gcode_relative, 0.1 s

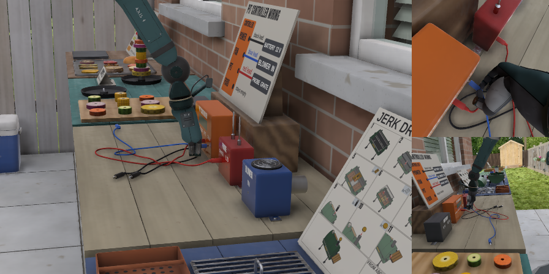R 591 -293 29, 43 44 -79, -32 -74 -59, 0, tips 18 38 105, 19 54 107, 7 44 71. Base. Camera -381 -1611 514, 59 77 -26, 80 -60 1

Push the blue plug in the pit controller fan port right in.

G91 G1 X1.7 Y-0.6 Z0.2
